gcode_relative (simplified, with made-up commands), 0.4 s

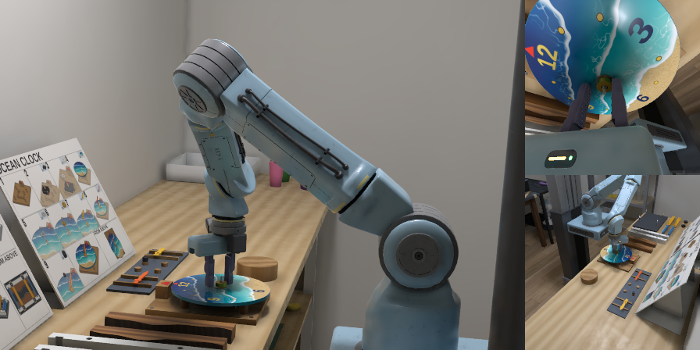R 403 -281 58, 0 1 -100, -73 -68 0, 32. Base. Camera 117 1311 534, 14 -98 -17, -99 -15 5

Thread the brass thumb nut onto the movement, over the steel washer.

G91 G1 X-1.0 Y-2.3 Z-0.2 A0.1 B-0.1 C5.9 S31.5
